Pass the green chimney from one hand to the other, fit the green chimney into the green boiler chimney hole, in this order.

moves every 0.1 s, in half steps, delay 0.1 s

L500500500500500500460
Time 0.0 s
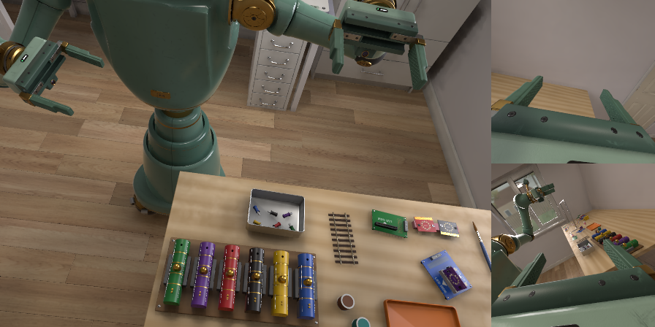C556 R435616367596507474473521406110e357665424 L557571342490509401401497510110e593620433

L497518500504498502460
L496546498514496505460
L494578495523494507460
L492602493530492510460
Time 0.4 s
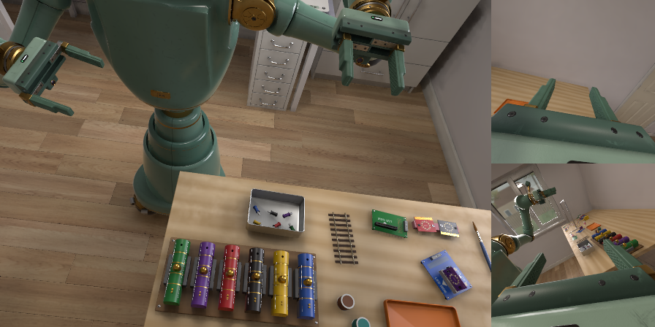C556 R435616367596507474473521406110e357665424 L557580341492518402400494507034e593622434

L491610495536490510477
L491610495539488511500
L491606495539488508500
L491604495539488508500
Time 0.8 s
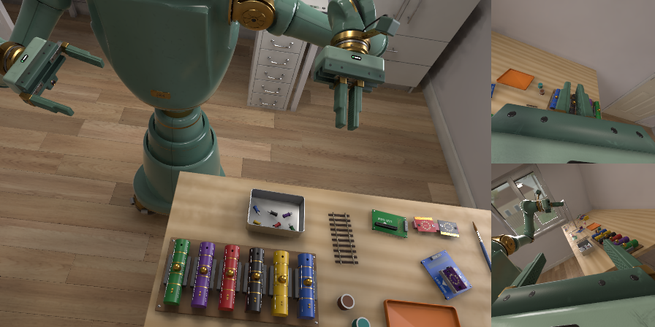C556 R435616367596507474473521406110e357665424 L555603340497542409401486497011e593623435

L492600496538488506500
L493596498538488506500
L492592499538486506500
L492588499538486506500
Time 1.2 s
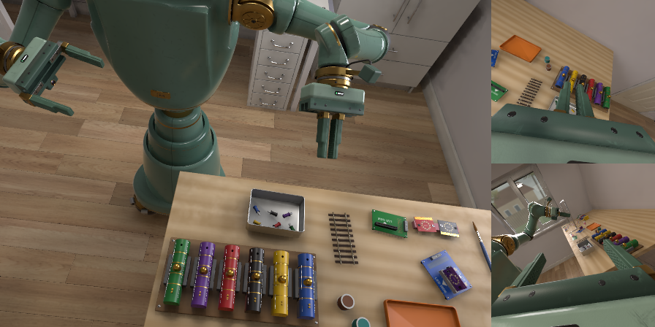C556 R435616367596507474473521406110e357665424 L553624339502565424403484484011e594616432

L492586499538486506500
L492584499538488506500
L490580500538486506500
L490578500536486505500e486422450
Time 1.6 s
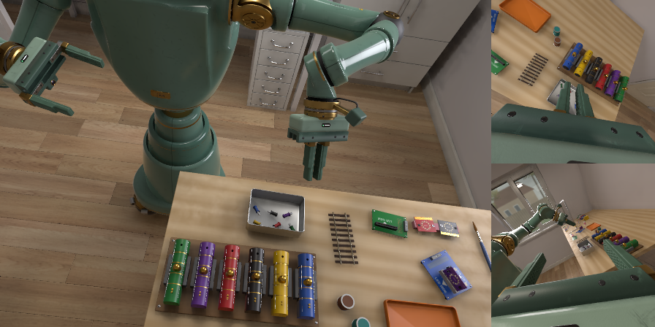C556 R435616367596507474473521406110e357665424 L551642339506583444406486470011e594601425

L490576500536486505500e479430443
L490576500538486506500e471448434
L490570500536486505500e467458432
L488570501535486506500e463470430
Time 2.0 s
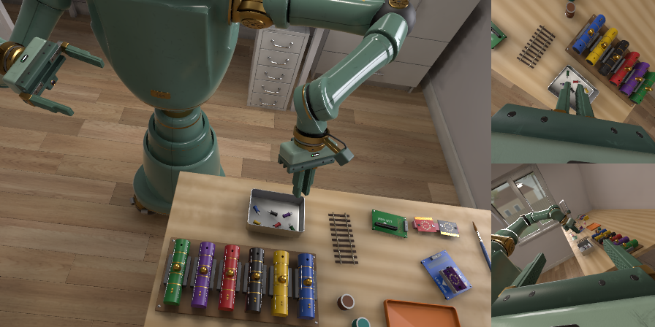C556 R435616367596507474473521406110e357665424 L549658339508595469410494457011e588589412

L491558502529486505500
L494544502522490503500
L497526502514494502500
R500498503 L498512501508498501500
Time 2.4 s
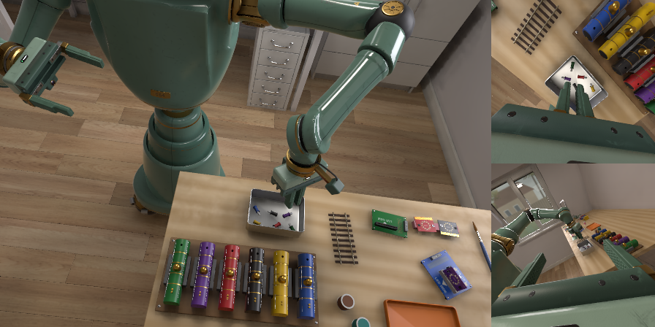C556 R435616367596507474473521406110e357665424 L548668339508599487414500450011e582587402

hold
hold
hold
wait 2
L506518495
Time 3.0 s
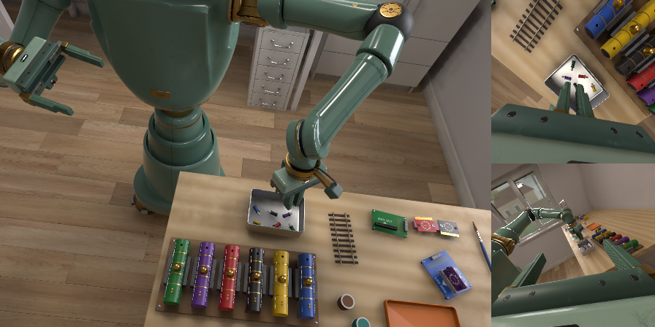C556 R435616367596507474473521406110e357665424 L548668339507599488414500450011e582586401

L514538489
L516558488
L511566491
L505560496e486508478
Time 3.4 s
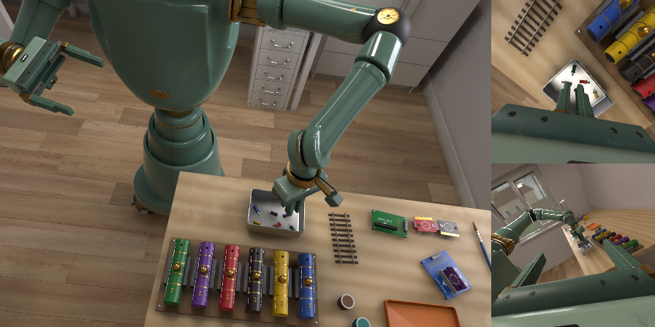C556 R435616367596507474473521406110e357665424 L550677337507599488414501450011e580590397

L502544499e484496479
L500524500e490496487
L500510503e492492493
L501506504
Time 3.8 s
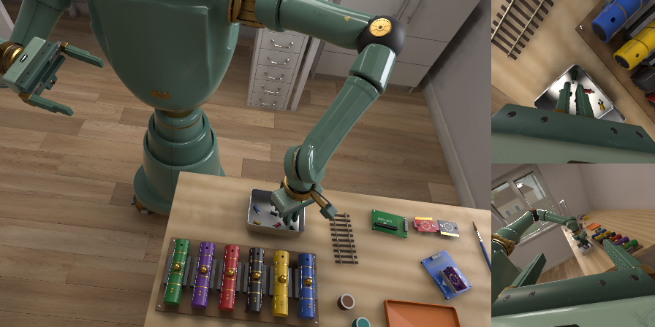C556 R435616367596507474473521406110e357665424 L551685336507599488414500450011e577589394

L500502500
hold
hold
hold
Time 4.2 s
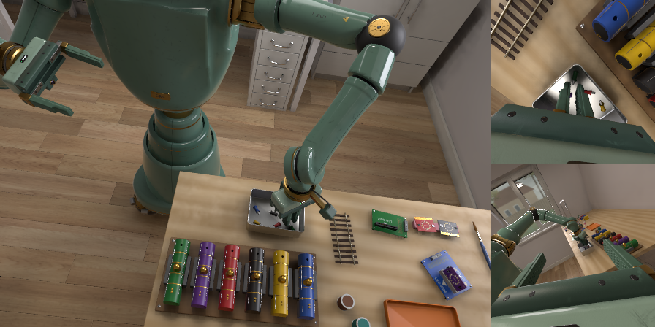C556 R435616367596507474473521406110e357665423 L551686336507599488414500449011e577589394

hold
hold
L501508502
L501516502500498500500
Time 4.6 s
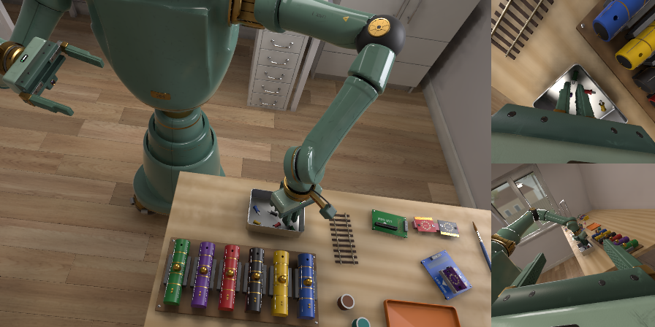C556 R435616367596507474473521406110e357665423 L551686336507599488414500449011e577589394

L500518500
L499512498e493500491
L500506500e496498495
Le499500498
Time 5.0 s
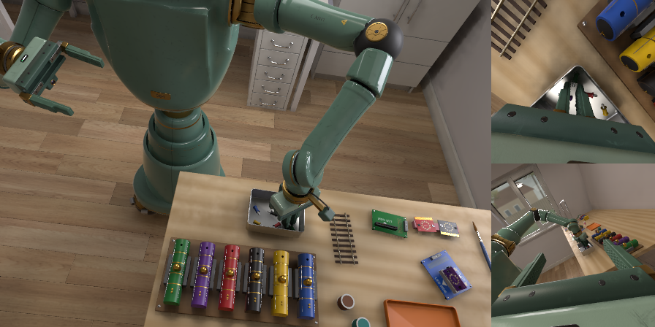C556 R435616367596507474473521406110e357665424 L551689336508599488414500449011e576590392

hold
L500500500500500500488
hold
hold
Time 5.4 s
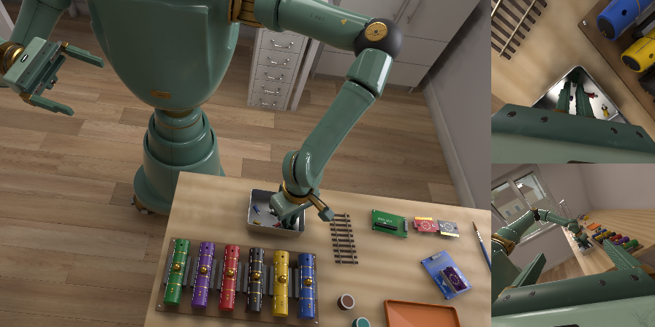C556 R435616367596507474473521406110e357665424 L551689336508599488414500449004e576590392

hold
hold
hold
L501482502
L501458502
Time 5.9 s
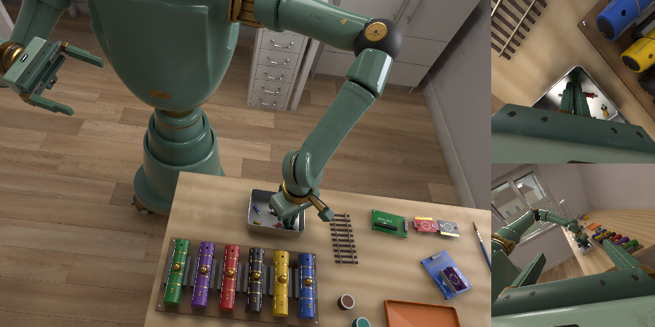C556 R435616367596507474473521406110e357665424 L551689336508599488414501449004e576590392

L498424501
L497406502498504501500
L494424505493514508500
L493456508487524513500
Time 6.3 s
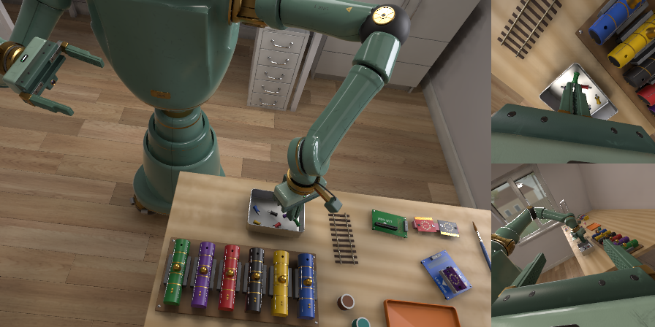C556 R435616367596506474473521406110e357665424 L551673336506599486413498451004e580583400

L490478510482528516500
L487484510481530517500
L485486509481530517500
L483486508481530517500
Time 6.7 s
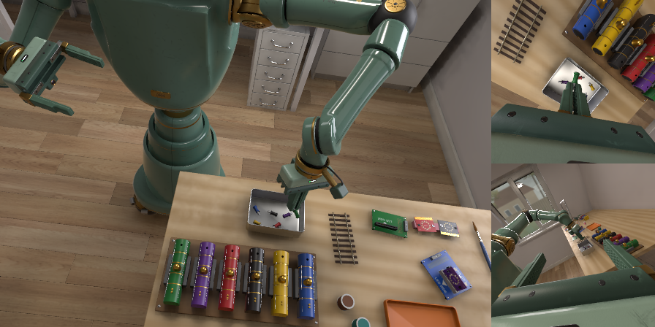C556 R435616367596507474473521406110e357665424 L548669338491596474406483471004e588589412

L483488508479530516500
L483488508479530516500
L483488508479530516500
L481486507479530516500
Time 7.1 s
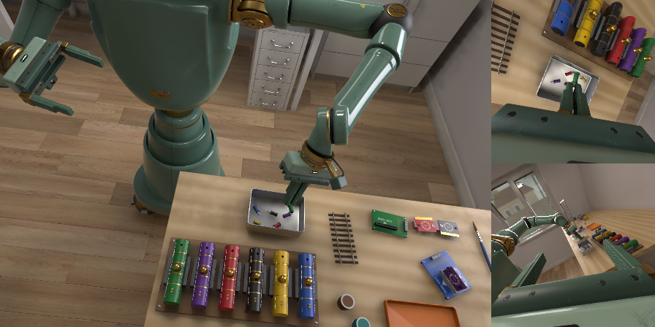C556 R435616367596507474473521406110e357665424 L545666340473590465405469495004e593600422

L481488507478530514500
L478488507478530514500
L478488507478530514500
R502500499501500502460 L478488507478530514500
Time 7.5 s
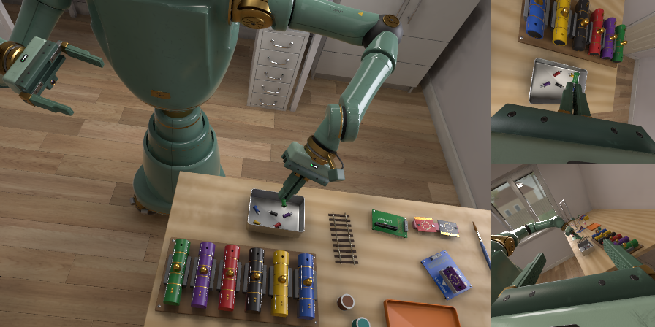C556 R435616367596507474473521406110e357665424 L540664341456580459410461520004e594610429

R506508495502496509460 L476490508478530514500
R515516491505494516460 L475490507478530514500
R525522486507490525460 L475490507478530514500e499516508
R532528483508486529469 L475490507477530513500e499512506
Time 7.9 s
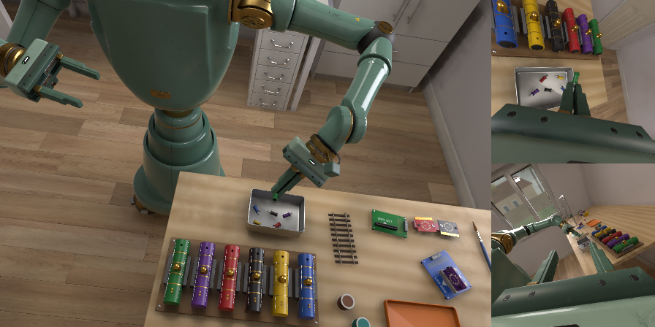C556 R438618366596515477474521406045e355660418 L535662342439568459422457545004e594615432

R534532481509486531500 L475492507477530513500
R535534480509488534500 L472492506477530513500
R540534479508488537500 L472490506477530513500
R546534477507488535500 L472492506476530511500
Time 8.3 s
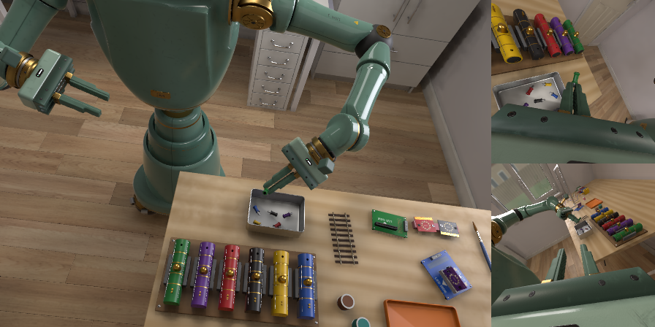C556 R445625361592537488479522405028e356650405 L530660344425556463437460567004e594618431

R557538476507488535500 L473494508476530511500
R567540476504488535500 L471494508477530510500
R577540476502490532500 L471494508477532510500
R587538476498494527500 L469496506477532510500
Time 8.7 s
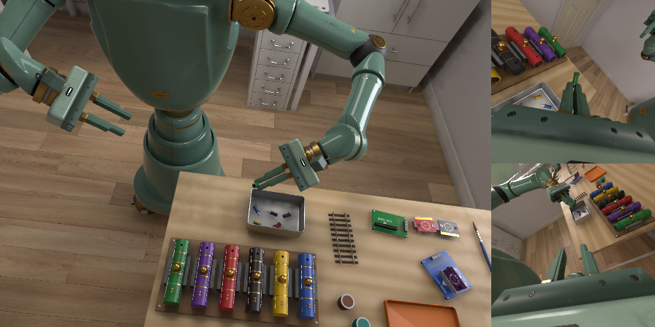C556 R458633356581559499483521404028e366639391 L524659345414544473457469585004e591627428

R594534478495500516500e582486462 L469496506479530512500
R599528484491506507500 L469496506477530510500
R603524489486512498500 L468498507479532509500
R604518490485516491500 L466498506478532507500
